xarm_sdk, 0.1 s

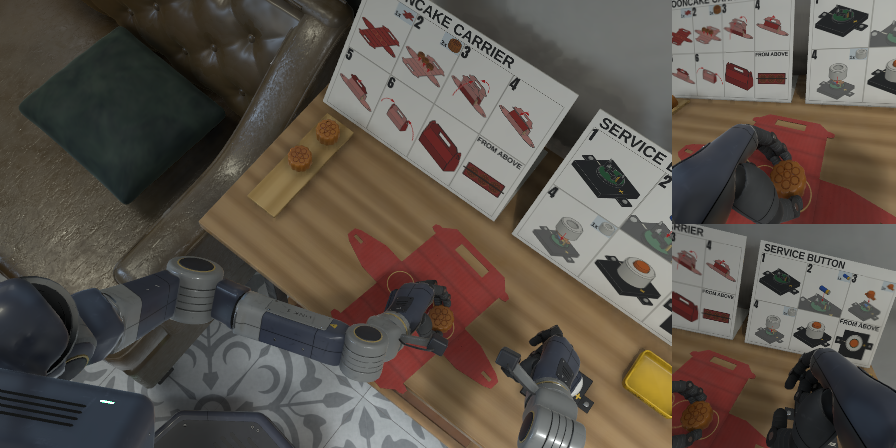R 591 -220 148, 2 42 -91, 100 -5 0, 14, tips 18 26 106, 17 68 107, 6 44 74, -10 40 66, -21 39 59. L 566 -84 40, 34 -41 -85, -81 -59 -4, 41, tips 15 -18 124, 23 -75 125, 6 -75 125, -10 -43 56, -22 -42 51. Base. Camera 202 -188 1291, 26 26 -93, 73 -69 1
right.set_servo_cartesian([590.6, -219.5, 147.9, 180.0, -25.0, 86.9])
right.set_gripper_position(126)
right.move_thumb(17.6, 26.5, 106.2)
right.move_index(17.4, 67.8, 107.5)
right.move_middle(6.1, 43.5, 74.2)
right.move_ring(-9.8, 40.3, 66.3)
right.move_little(-20.7, 38.9, 59.5)
left.set_servo_cartesian([566.1, -84.5, 40.4, -177.2, -31.7, -55.4])
left.set_gripper_position(365)
left.move_thumb(14.8, -18.4, 124.2)
left.move_index(23.5, -74.5, 125.3)
left.move_middle(6.0, -74.7, 125.4)
left.move_ring(-9.9, -43.4, 55.6)
left.move_little(-21.7, -41.6, 50.6)
base.move(0.0, 0.0, 0.0)

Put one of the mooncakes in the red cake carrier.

right.set_servo_cartesian([590.7, -219.9, 147.8, 180.0, -25.0, 86.9])
right.set_gripper_position(122)
right.move_thumb(17.6, 26.4, 106.3)
right.move_index(17.4, 68.0, 107.5)
right.move_middle(6.1, 43.5, 74.5)
right.move_ring(-9.8, 40.6, 65.8)
right.move_little(-20.3, 38.8, 59.5)
left.set_servo_cartesian([565.1, -90.4, 30.2, -177.3, -31.7, -55.4])
left.set_gripper_position(237)
left.move_thumb(15.8, -29.6, 122.3)
left.move_index(23.6, -68.5, 124.3)
left.move_middle(6.5, -68.7, 123.3)
left.move_ring(-10.0, -43.7, 55.4)
left.move_little(-21.3, -41.6, 50.6)
